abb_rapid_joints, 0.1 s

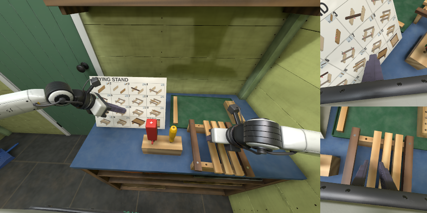R joints 78 61 -95 136 -131 79 81, 415 -216 903, 44 0 -90, -1 -100 0, 32. L joints 83 73 -94 117 -100 43 5, 510 232 952, 48 -41 -77, -65 -76 0, 0. Torso joints 386. Base. Head 5 45. Camera 151 7 1358, 71 6 -71, 9 -100 0
T_ROB_R: MoveAbsJ [77.8,60.6,-94.7,136.2,-131.0,78.6,81.2], vmax, fine, tool0;
T_ROB_R: g_MoveTo 32.0;
T_ROB_L: MoveAbsJ [83.2,73.0,-93.5,116.7,-99.7,42.6,4.9], vmax, fine, tool0;
T_ROB_L: g_MoveTo 0.0;
Set_torso [386.0];
Set_base [0.0,0.0,0.0];
Set_head [5.1,44.9];

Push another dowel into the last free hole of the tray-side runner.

T_ROB_R: MoveAbsJ [80.7,62.5,-95.5,132.1,-130.2,75.8,78.5], vmax, fine, tool0;
T_ROB_R: g_MoveTo 16.0;
T_ROB_L: MoveAbsJ [83.2,73.0,-93.5,116.7,-99.6,42.7,4.9], vmax, fine, tool0;
T_ROB_L: g_MoveTo 0.1;
